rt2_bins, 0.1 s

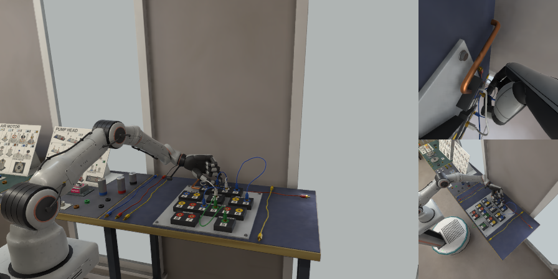R 748 -358 907, -48 -80 -35, 87 -49 -8, 0, tips 24 51 155, 27 78 158, 9 64 89, -14 61 79, -31 60 72. Base. Camera -541 -717 1477, 92 28 -26, 29 -96 -2

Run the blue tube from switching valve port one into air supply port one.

0 127 129 126 128 128 128 255 130 135 122 130 122 121 128 128 128 128 128 128 128 128 128 128 128 128
